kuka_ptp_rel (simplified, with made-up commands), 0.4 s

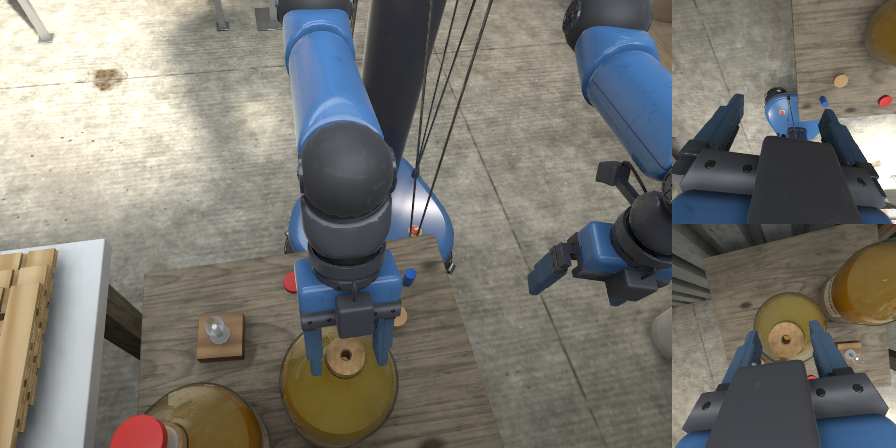R joints -8 26 82 1 -82 -3, 678 -132 348, 43 8 -90, 18 -98 0, 60. L joints -6 25 82 0 -107 0, 577 166 315, 0 0 -100, -10 -99 0, 94. Torso joints 831. Base. Camera 788 -164 818, -50 3 -87, -2 100 5

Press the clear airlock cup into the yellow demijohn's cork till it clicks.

R: PTP_REL {A1 1.43, A2 -3.64, A3 10.89, A4 0.18, A5 -7.14, A6 -0.25}
L: PTP_REL {A1 0.00, A2 -0.08, A3 0.19, A4 0.00, A5 -0.08, A6 0.00}
